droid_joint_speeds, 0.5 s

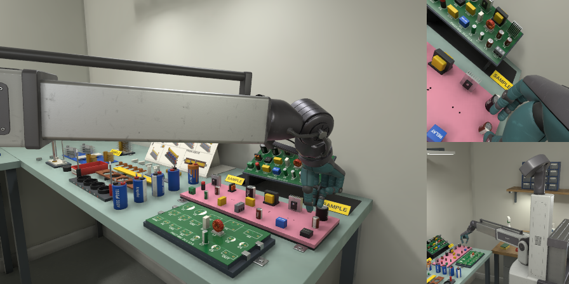R joints 24 86 295 23 -56 -40, 864 -277 61, 0 2 -100, 99 15 0, 25, tips 15 28 122, 24 68 123, 6 68 123, -8 32 78, -19 32 71. Torso joints 691. Base. Camera 309 -566 312, 64 75 -18, 76 -65 0

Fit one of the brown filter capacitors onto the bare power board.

[0.00, -0.02, 0.014, -0.02, 0.03, 0.03, 0.73, 0.000, 0.000, 0.000, 0.000, 0.000, 0.000, 0.000, 0.000, 0.000, 0.000, 0.000, 0.000, 0.000, 0.000, 0.000, 0.000, 0.000, 0.000, 0.000]
